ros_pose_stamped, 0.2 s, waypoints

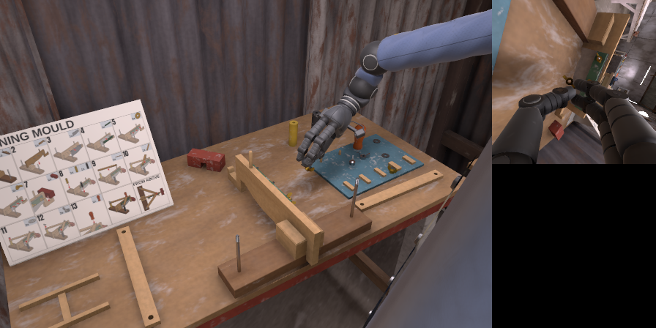R 733 -412 927, -9 85 -52, -27 48 83, 0, tips 0 -8 176, 15 9 178, -15 5 177. Base. Camera 58 247 1593, 67 -45 -59, -58 -82 -3
pose: {position: {x: 0.7333, y: -0.4119, z: 0.9268}, orientation: {x: -0.142, y: 0.861, z: 0.488, w: 0.029}}
gripper: {position: 0.0000}
thumb: {thumb_x: 0.0000, thumb_y: -0.0082, thumb_z: 0.1756}
index: {index_x: 0.0152, index_y: 0.0088, index_z: 0.1781}
middle: {middle_x: -0.0152, middle_y: 0.0054, middle_z: 0.1769}
base: {forward: 0.0000, left: 0.0000, turn_left: 0.000}

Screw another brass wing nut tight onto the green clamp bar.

pose: {position: {x: 0.7370, y: -0.3843, z: 0.9278}, orientation: {x: -0.162, y: 0.788, z: 0.589, w: 0.073}}
thumb: {thumb_x: 0.0000, thumb_y: -0.0036, thumb_z: 0.1738}
index: {index_x: 0.0152, index_y: 0.0030, index_z: 0.1762}
middle: {middle_x: -0.0152, middle_y: 0.0030, middle_z: 0.1761}
base: {forward: 0.0000, left: -0.0001, turn_left: 0.000}
